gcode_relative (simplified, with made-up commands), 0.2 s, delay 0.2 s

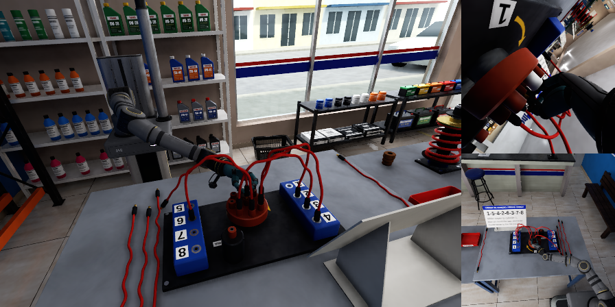R 655 406 117, 100 -9 -4, 9 100 0, 10, tips 12 27 104, 23 49 105, 3 50 105. Base. Camera 1152 251 531, -85 19 -48, 25 97 -5

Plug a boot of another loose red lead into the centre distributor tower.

G91 G1 X0.5 Y-1.7 Z-5.3 A2.8 B0.0 C0.0 S0.0
M100 (index) -0.6 -2.3 -1.7
